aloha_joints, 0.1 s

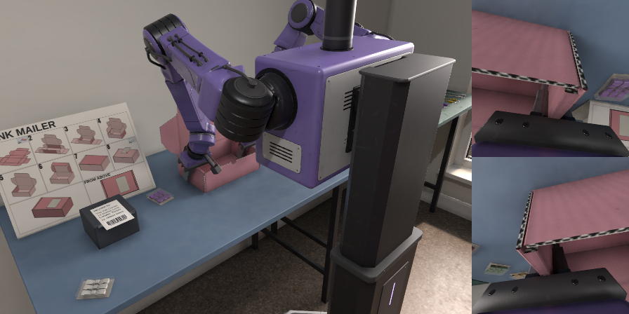R joints 115 4 22 107 39 34 -57, 516 -130 27, 48 0 -88, 1 100 0, 13. L joints 114 0 22 104 44 33 -59, 521 106 26, 48 0 -88, 1 100 0, 13. Torso joints 761. Base. Camera -419 670 650, 69 -56 -46, -65 -76 -3
[1.995, -0.008, 0.392, 1.818, 0.762, 0.583, -1.027, 0.14, 2.003, 0.065, 0.377, 1.867, 0.681, 0.602, -0.997, 0.14, 0.761, 0.000, 0.000, 0.000]

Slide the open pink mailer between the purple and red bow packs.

[1.984, -0.009, 0.391, 1.811, 0.752, 0.586, -1.022, 0.04, 1.991, 0.064, 0.377, 1.860, 0.671, 0.605, -0.992, 0.04, 0.761, 0.000, 0.000, 0.000]
